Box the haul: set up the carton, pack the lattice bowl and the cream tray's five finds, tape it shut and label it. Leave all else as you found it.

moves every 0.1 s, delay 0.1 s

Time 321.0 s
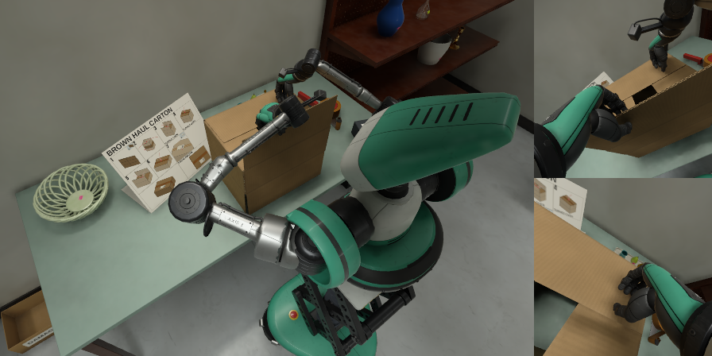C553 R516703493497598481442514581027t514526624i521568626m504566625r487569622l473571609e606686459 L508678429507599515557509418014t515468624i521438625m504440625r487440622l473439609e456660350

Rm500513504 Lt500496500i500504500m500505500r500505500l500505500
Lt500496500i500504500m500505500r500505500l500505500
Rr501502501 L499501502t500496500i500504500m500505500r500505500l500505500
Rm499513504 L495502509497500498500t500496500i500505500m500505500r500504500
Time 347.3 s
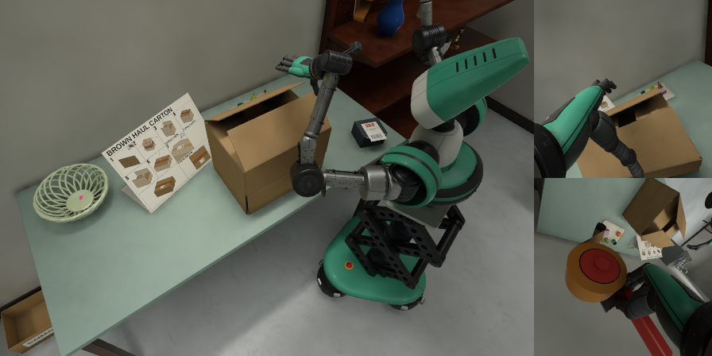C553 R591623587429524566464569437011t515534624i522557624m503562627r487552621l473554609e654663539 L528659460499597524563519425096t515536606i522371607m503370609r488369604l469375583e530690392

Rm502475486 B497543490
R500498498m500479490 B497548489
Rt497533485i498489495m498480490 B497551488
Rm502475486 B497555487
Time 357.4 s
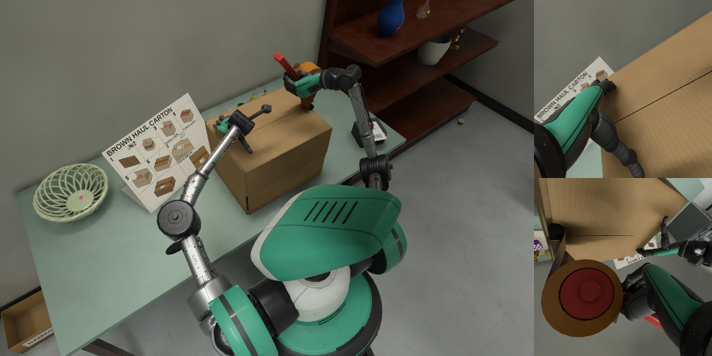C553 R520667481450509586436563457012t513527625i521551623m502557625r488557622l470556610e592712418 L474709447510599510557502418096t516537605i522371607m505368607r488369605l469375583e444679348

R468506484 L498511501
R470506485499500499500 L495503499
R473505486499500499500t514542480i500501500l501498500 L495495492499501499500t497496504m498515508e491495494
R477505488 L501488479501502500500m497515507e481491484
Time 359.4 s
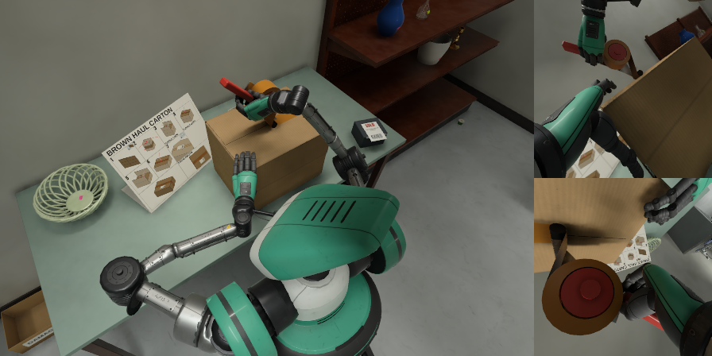C553 R484669456451509587442571460012t514528625i521552623m502558625r486557621l471556609e571709421 L487718411500571571500571429096t515536606i522371607m504370609r488369605l469375583e414694315

hold
R495505500 L503501504e503497506
R485505494499500500500 L514503510e509498519
R475505487 L525504517e515501531
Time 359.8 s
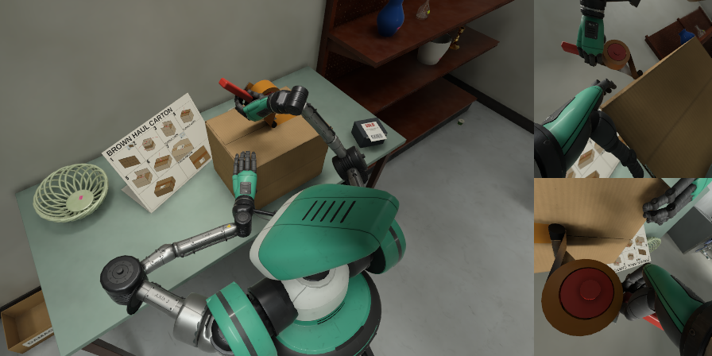C553 R482669455451509587442571460012t514527625i521552623m502558625r486557621l471556609e570709421 L488719412500570571500571430096t515536606i522371607m504370609r488369605l469375583e414694315

R469505483 L529505519e521504536
R469506483499501500500 L528505519e520504533
R469505482 L525505516e518504527
R469506482499500500500 L522505514e516505522
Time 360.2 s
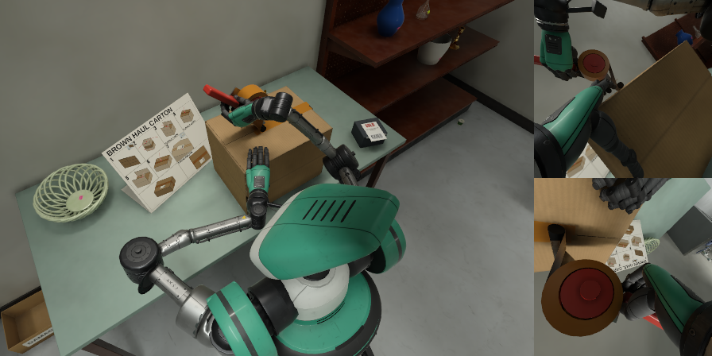C553 R470670448451508587443572461012t514527625i521551623m502558625r486557621l471556609e560706421 L500721420500571571500571429096t515536606i522371607m504370609r488369605l469375583e423695331

R470505481499500500500 L518505512e515504518
R470506481500500499500m503482491l503495498 L515506511
R470506481500500499500 L513506510
R469506481500500499500m501484492 L513505509
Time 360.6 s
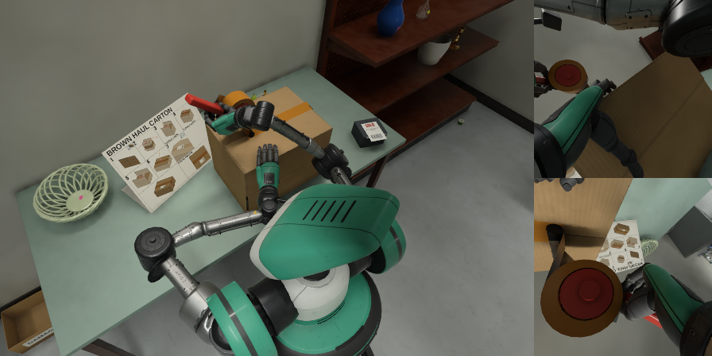C553 R459671441451508587445574462012t514527625i521552623m508558625r486558621l472556609e552704419 L506723424500571571500571429096t515536606i521371607m504370608r488369605l469375583e427696336

R470505481499500499500m495486494 L514506509
R470505481500500499500 L514507509i500500501
R471505481500500499500m497485493 L514508510m501502501l500500501e513502511
R474505485502500495500t514543479m500483491l503495498e481483492 L513508509i500502502m502503502
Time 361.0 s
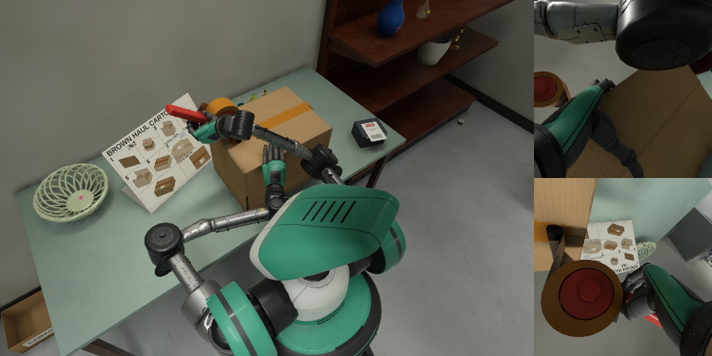C553 R446672431452508587448577464013t514528625i521552623m505558625r486558621l472557609e540700415 L512724428500570572500572430096t515536606i521368605m503367607r488368604l469375583e433699342

R484502493505500484500e485467493 L509508507i500503502m502504502r500501500
R494499501508500474500e489455492 Li501504502m502504502l500500499
R499495503510500470500e490448488 Li501504503
R500494503510500469500t508539481i499495499l500499499e491448483 Lm502505503
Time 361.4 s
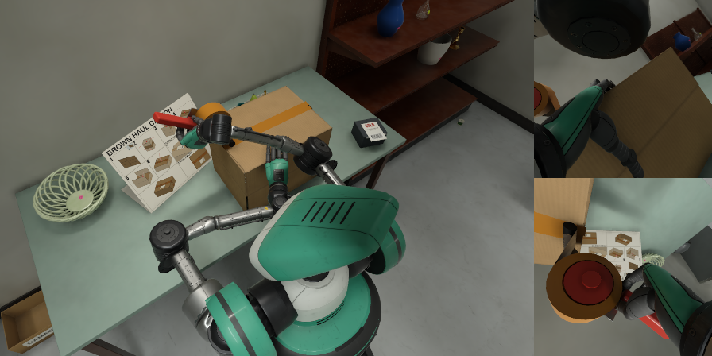C553 R442672429455512588475593474012t521532624i522556624m511560626r487555620l475553608e535683411 L513724429499569572500572431096t515536606i520369606m503368607r488369604l469376584e435699343

R501494503510500469500t505536482i498492497m494480489l498502501e485455478 L503508502i501504503l500498498
R497493502509500472500t501534484i498489496m495479489r501497499l498503501e481462472
R490492496506500479500t497533484i498488495m494480489r501501501e478468468 Lm502505503
R487495492502500486500e479478470 Li502505503m502506503
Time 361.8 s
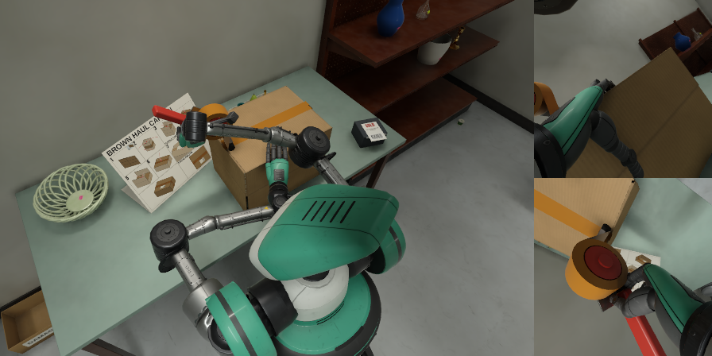C553 R440670429460517590512598486003t528539622i521557625m503558625r488550619l473555608e528667401 L513724429500569573500573431096t515536606i520368606m503368607r488369604l469374582e435699343

R491500494499500493500t494529486i499488496m503479489e488489482 Ll501501501
R498507500498500494500t491528486e495494491 Li502506504m502507504
R503507504500499490500t487526487i500486495m501481490e496493491 Li502506504l501501501
R504503504503498484500t489526486i500480491m502490497e493489484 Ll501501502
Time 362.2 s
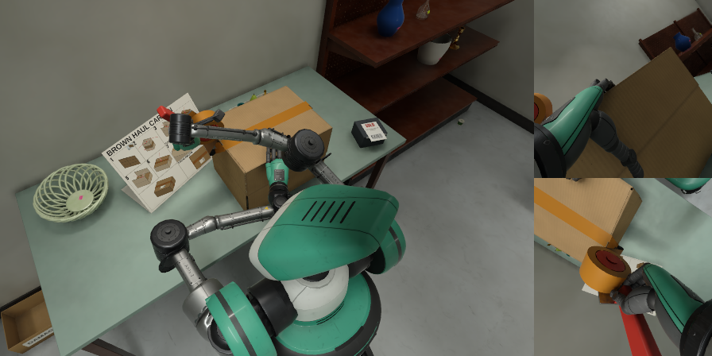C553 R438671428462522590521597485000t532544620i519558625m502553623r488552619l473555608e525664396 L513724429500569573500573431096t515536606i520369606m504368607r488369604l469375583e435699343

R503501502504498480500e489489477 Li503506505m503508505
R502500502504498481500
Li502506505l501500501
Lm502508504
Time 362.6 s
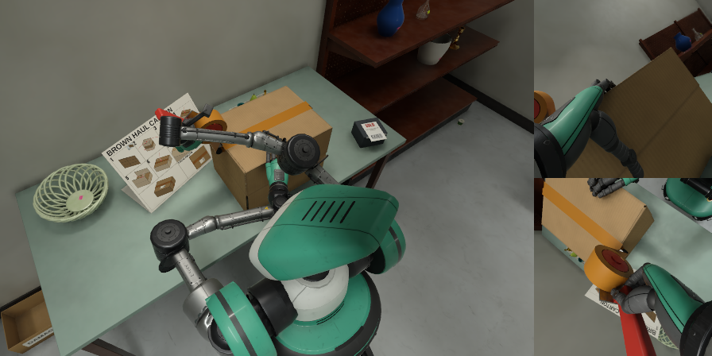C553 R439672428465526590544589491000t533547619i516558625m503553625r488552619l473555608e521660388 L513724429500569573501573431096t515536606i521369607m504369608r488369604l469375584e435699343

R501500502500500499500 Li502507504
Ll500499499
R501500501 Lm502508504
hold
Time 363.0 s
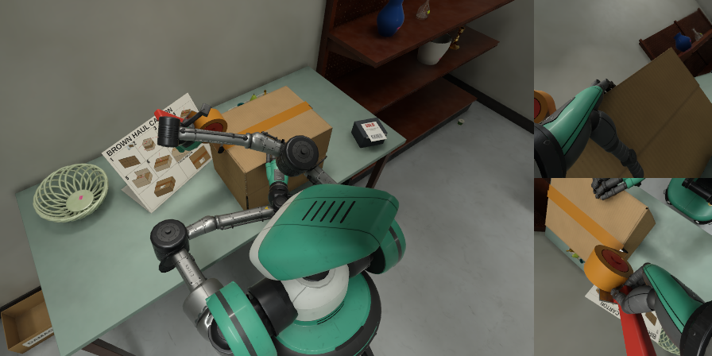C553 R439672428466527590545589491000t533547619i516558625m503553625r488552619l473555608e520661387 L513724429500569573501573431096t515536606i521370607m504369608r488369604l469375584e435699343

hold
R502501499501499495500
R502502496501498490500 Li502507505m502509504
R502503494501497487500
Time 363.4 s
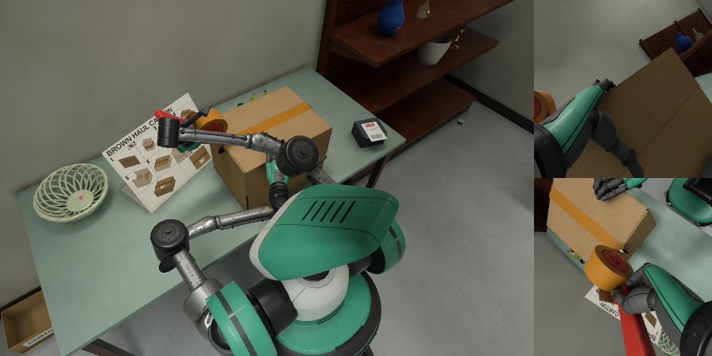C553 R439673427466528590550586492000t533548619i516558625m503553625r488552619l473555608e519661386 L513724429500568573501573432096t515536606i521370607m504369608r488369604l469374583e435699343

R503503494501498486500
R503508497501499489500 Lm501509504
R502513500501500492500t487520489
R502517502502500495500
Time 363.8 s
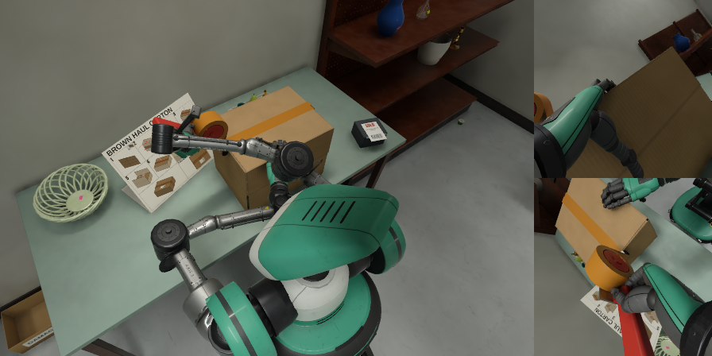C553 R439675425467532589559580493000t534550618i516558625m503553624r488552619l473555608e516662383 L514724429500569573500573431096t515536606i522370607m505369608r488369604l469374583e435699343

R502518502
R502518503 Lm499509505l501501501
R502518503502500496500e500504503 Li500508505
R501517502 Lm499510505
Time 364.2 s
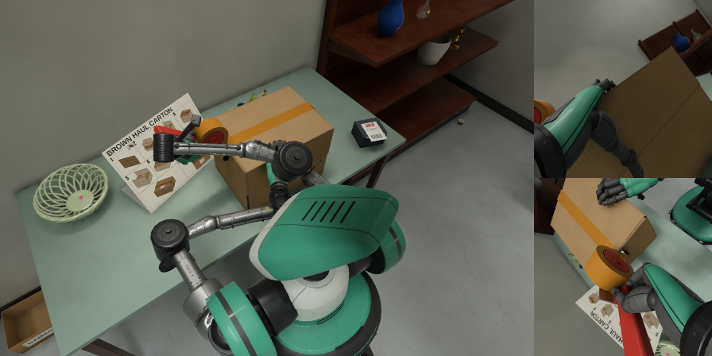C553 R438682425467532589560579494000t534550618i516558625m503553624r488552619l473555608e516665386 L514724429500569573500573431096t515536606i522370607m505369608r488369604l469375584e435699343

R501516502 Ll501501501
R501504501499500501500 Li500508505l501500500
R500488500496500506500
R502469501494500509500 Ll500499500
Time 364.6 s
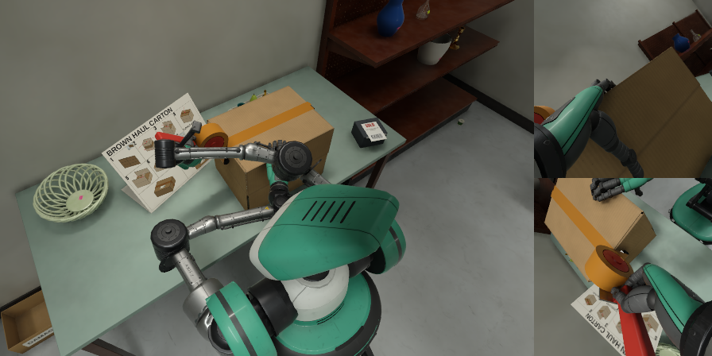C553 R438686424467532588559580493000t533550618i516558625m503553625r488552619l473555608e517666387 L514724429500568573500573432096t515536606i522370607m504369608r488369604l470376584e435699343

R504460503493500509500
R507454505493500509500e509480494 Lm500511505
R508453506494500509500e510477490 Li500508505
R509451506495500508500e508478486 Ll500499499
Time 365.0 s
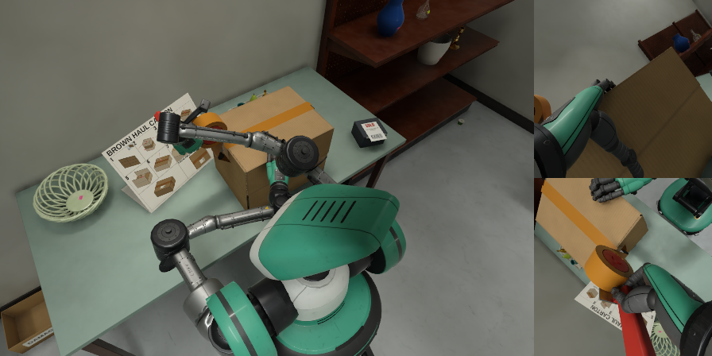C553 R439671425462536585548586484000t533550618i516558625m503553625r488552619l473555608e520660387 L514724429500569573499573431096t515536606i521370607m504369608r488369604l470376585e435699343

R510452506495500507500e503483483 Lm499511504
R507466504496500505500e500490486 Li500508505l500499498
R503486503e500497493
Re501499498 Ll500499499
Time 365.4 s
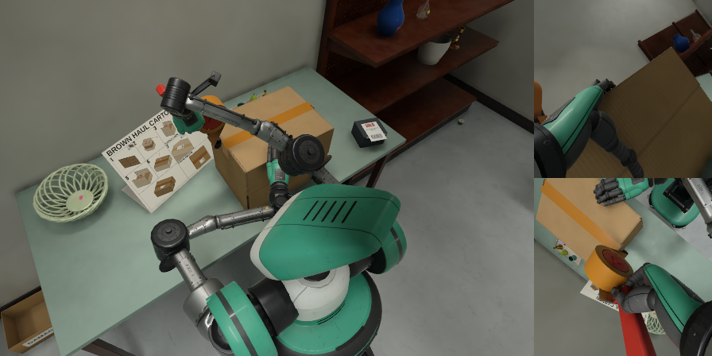C553 R442655427458538582539589478000t533550618i516558625m503553625r488552619l473555608e521653381 L514724429500569573499573431096t515536606i521370607m504370608r488369604l470376585e435698343

Lm500510505
R500499501
hold
Ll500500499
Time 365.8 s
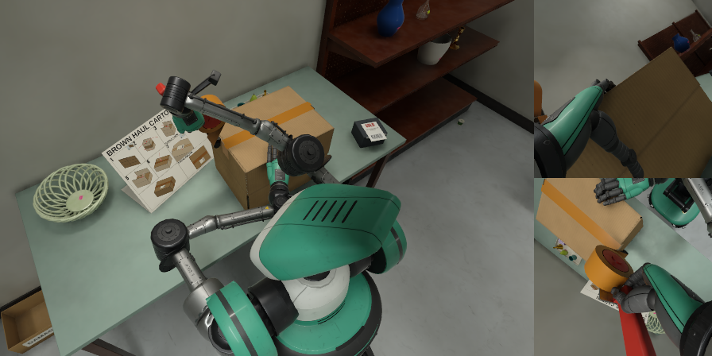C553 R442655427458538583539589479000t533550618i516558625m503553625r488552619l473555608e521653381 L514724429500568573499573432096t515536606i521370607m504370608r488369604l469374582e435698343

hold
hold
Ll500498497
R501501502 Ll500498497
R501502503 Ll499498497
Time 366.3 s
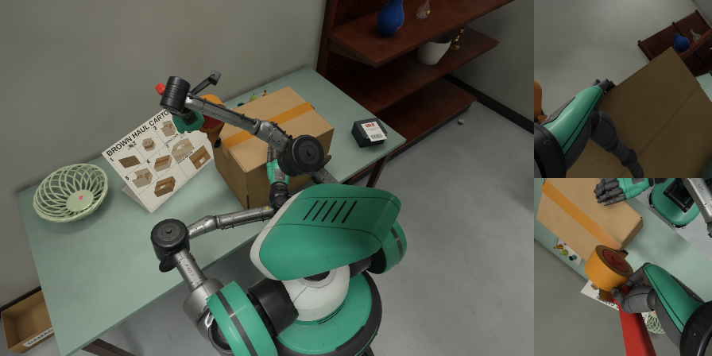C553 R442655427459538583539590479000t533550618i516558625m503553625r488552619l473555608e521653381 L514724429500569573499573431096t515536606i521370607m504370608r488369604l469375584e435698343

Ll499498497
R500500502
hold
hold
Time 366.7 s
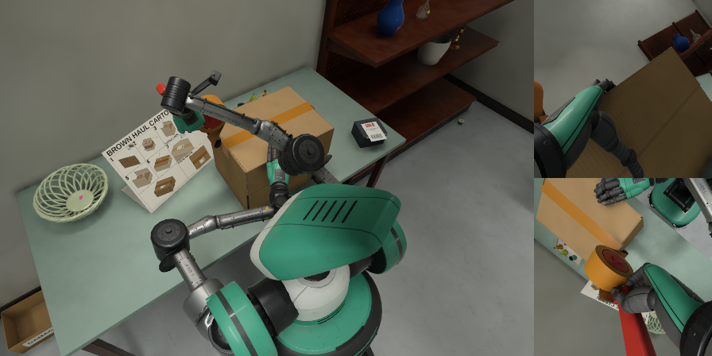C553 R442655428459538583539589479000t533550618i516558625m503553625r488552619l473555608e521653381 L514724429500568573499573432096t515536606i521370607m504370608r488369604l469375583e435698343

R504499503500500501500 L499508501
R518495513498501506500e528494527 L499505501
R536492526496503511500e550490544 L498501501
R550489535495504513500e562491547 L498497501497501499500i500508505m499510505l499498497
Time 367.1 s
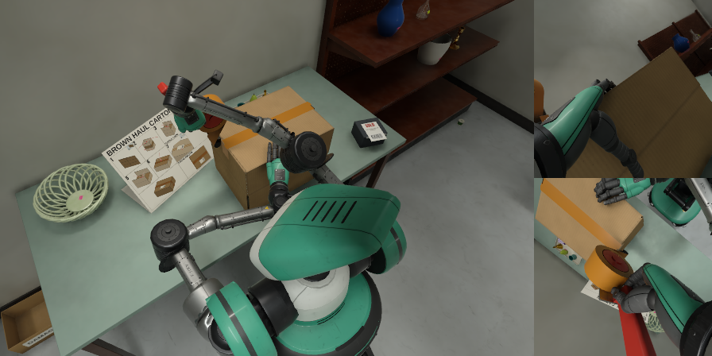C553 R444655429458537583536591478000t533550618i516558625m503553625r488552619l473555608e525652385 L514723429500569573499573431096t515536606i521370607m504370608r488369604l469375583e435698343

R553488535494504514500e562496541 L498494500l500499498
R551488533494504515500e558503535 L498492498l500500499
R549489532494504515500e555508529 L497491498i500502502m499504502l500500501
R550489533494504515500e553511524 L496489498499500500500i499500500m499501501
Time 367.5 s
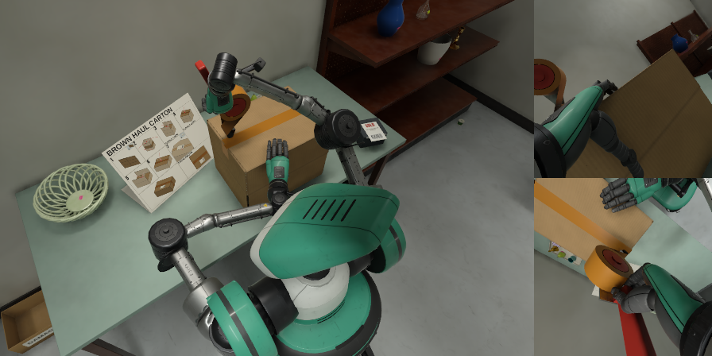C553 R466651445455534582513594468000t533550618i516558625m503553625r488552619l473555608e554651406 L514721429501570571499571430096t515536606i521377611m504377612r488369604l470376584e434696342

R551490533494504514500e551513519 L496490497i500495497m500495498
R551492533494504514500e548516515 L495491494i500494496m501492496
R551494532494504515500 L493492490500501500500i500495496
R552496532494504515500 L489494487i500497498
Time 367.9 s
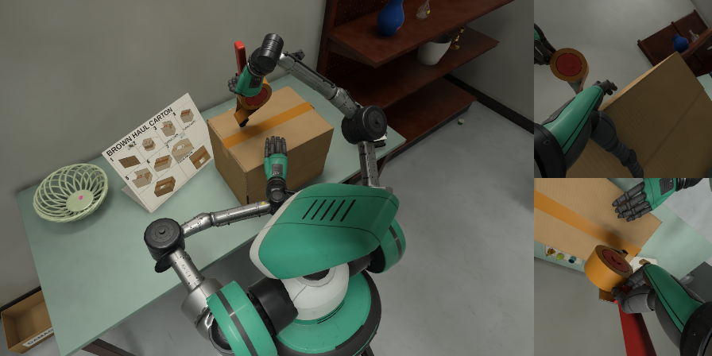C553 R483647456452532582495592461000t533550618i516558625m503553625r488552619l473555608e569655411 L512717428501571571499571429096t515536606i521373609m504374611r488369604l469375583e433694341

R552497532494504515500 L487494486m500498499
R552498532494503514500 L487496485
R552498531494503515500 L487496484e488495486
R551498531494503515500 L487496484e487494485
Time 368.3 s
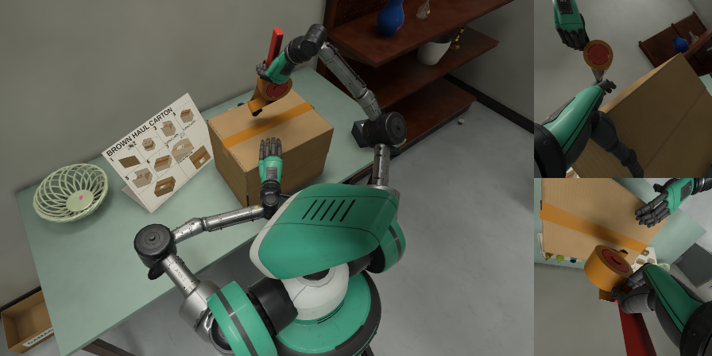C553 R503647470450528582474585454000t533549618i516558625m503553625r488552619l473555608e586664415 L507715423502571571498571429096t515536606i521370607m504370609r488369604l469375583e427694336

R550498530494504515500 L486495484e488494484
R546498527495503513500 L481492484498499500500
R540499523497503510500 L475487485497497499500
R531500518498502506500 L466481485494496498500
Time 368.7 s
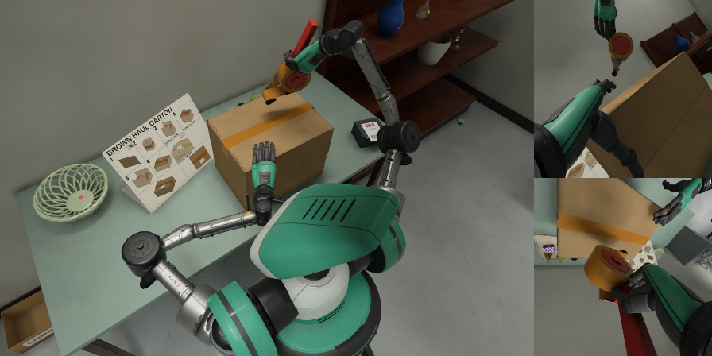C553 R525646483448524582453572449000t533549618i516558625m503553625r488552619l473555608e600672414 L500713416501572570499570429096t515536606i521370607m504369608r488369604l469375583e420691327

R523500514499501504500 L458477485492495498500e482480463
R517500510 L452472485491494498500e483476458
R515500508 L450470485490493497500e485477456
R515501508 L449470486490493497500e488483457
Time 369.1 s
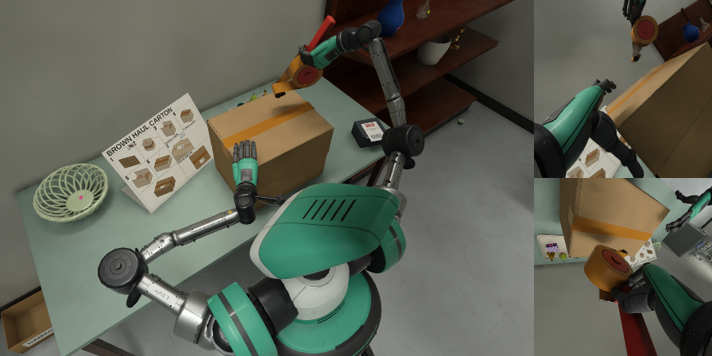C553 R534647489448523582449569449000t533549618i516558625m503553625r488552619l473555608e602674413 L486705411499577563505563423096t515536606i521370607m504369608r488369604l469375583e415685315

R514500508 L449470486490493497500e492485460
R514500508 L449470486490493497500e494488464
R513500507e501498499 L449470486490492497500e497489468
R514501507e501499499 L448470486489492497500
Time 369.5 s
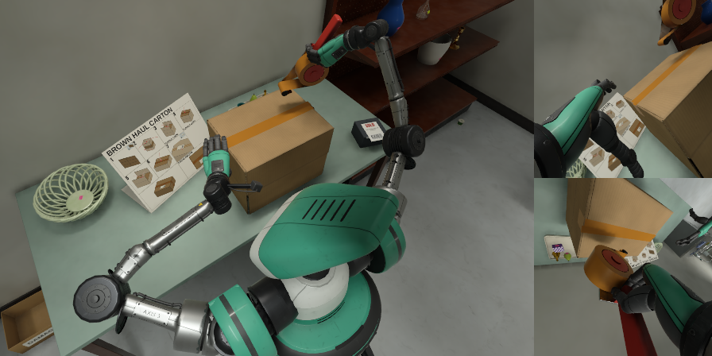C553 R539647492448523582449569449000t533549618i516558625m503553625r488552619l473555608e602674413 L465694405497585552516552416096t515536606i521370607m504369608r488369604l469375583e411679298

R514502508 L448471486489493497500
R514500508 L448469486490493497500
R514501508 L449471485490493497500
R514500508 L449471485490493497500
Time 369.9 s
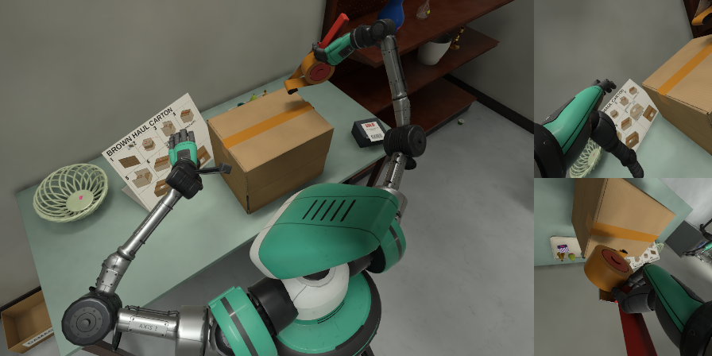C553 R545648496448523582449569449000t533549618i516558625m503553625r488552619l473555608e603673413 L444682399496592539526538412096t515536606i521370607m504369608r488369604l469375583e411676289

R514501508 L449471486490493498500
R514501508 L448471487490492498500e504487502
R513501507 L451472487490493498500e505485505
R509500505 L467481490493495498500
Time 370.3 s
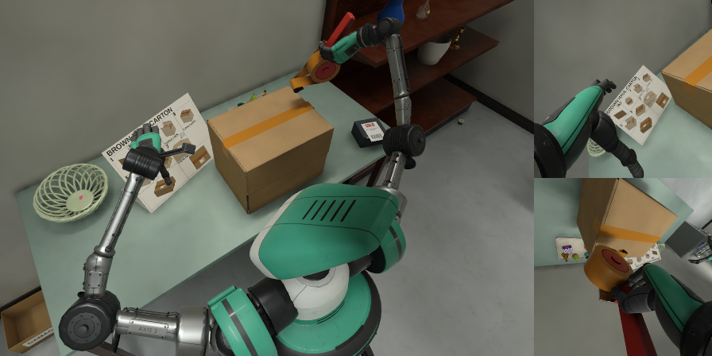C553 R550649499448523582449569449000t533549618i516558625m503553625r488552619l473555608e602673413 L424671394497597525536525410096t515536606i521370607m504369608r488369604l469375583e412673288

R504499501 L486492495
hold
hold
hold
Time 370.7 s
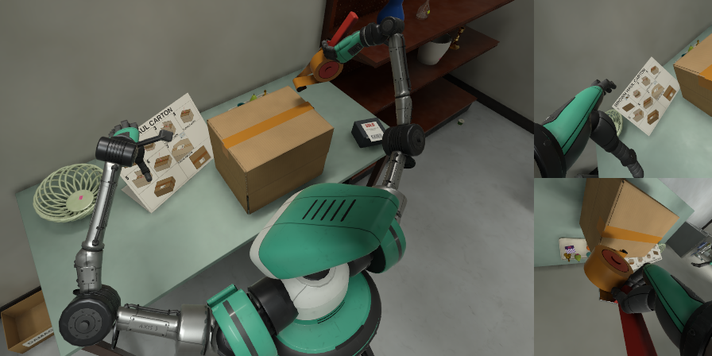C553 R553649501448523582449569449000t533549618i516558625m503553625r488552619l473555608e601672413 L415666391498598519540518410096t515536606i521370607m504369608r488369604l469375583e412670289

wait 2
R500497498 L500500500
R501497497
L500500500
R500498498499500500500
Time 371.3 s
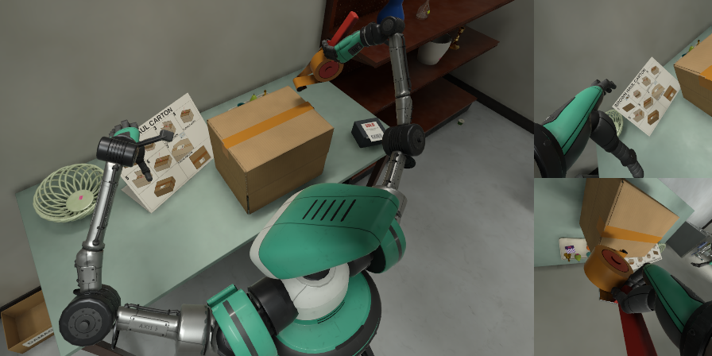C553 R553649500448523583449570449000t533549618i516558625m503553625r488552619l473555608e602672413 L415666391498598519541519411096t515536606i521370607m504369608r488369604l469375583e413670290

hold
hold
R488500483498502499500
R475501466496504497500
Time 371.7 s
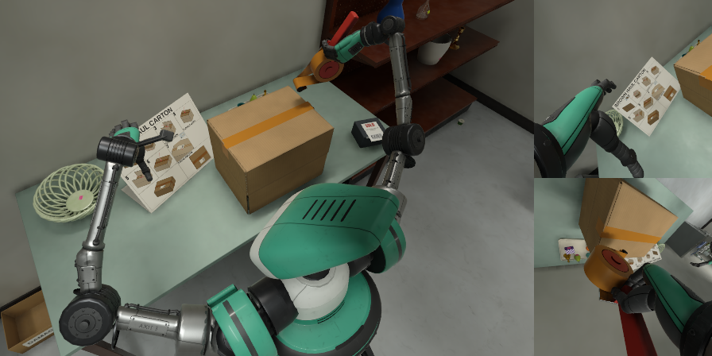C553 R553649500448524582449569448000t533549618i516558625m503553625r488552619l473555608e601672413 L415666391498598519541519411096t515536606i521370607m504369608r488369604l469375583e412670290

R467501456495505496500
R467500456494505496500e507501496
R466500456494505496500e503497497
R467501457494505496500e499495499
